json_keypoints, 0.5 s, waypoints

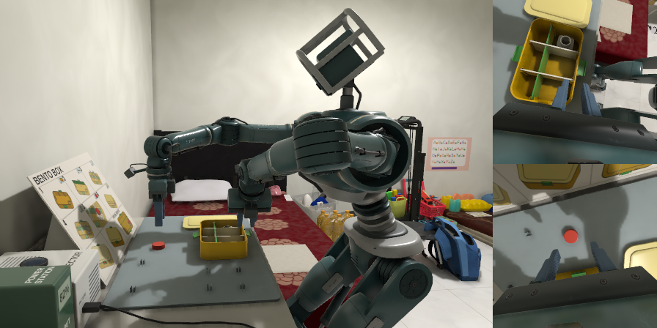R 569 -16 95, 0 -1 -100, 2 -100 1, 59. L 326 56 100, 0 -59 -81, -100 0 -1, 24. Base. Camera 451 1020 422, -13 -98 -16, -99 12 1
{"right": {"points": [568.6, -15.2, 215.2, 568.2, 23.0, 94.8, 569.5, -55.5, 95.5]}, "left": {"points": [325.4, 126.6, 197.3, 303.9, 55.7, 100.3, 348.0, 55.6, 100.6]}, "base": [0.0, 0.0, 0.000]}

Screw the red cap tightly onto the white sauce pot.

{"right": {"points": [574.0, -10.5, 190.2, 574.3, 28.0, 69.9, 575.5, -50.5, 70.4]}, "left": {"points": [325.4, 126.3, 197.5, 304.0, 55.5, 100.5, 348.0, 55.5, 100.8]}, "base": [-0.1, 0.1, 0.000]}
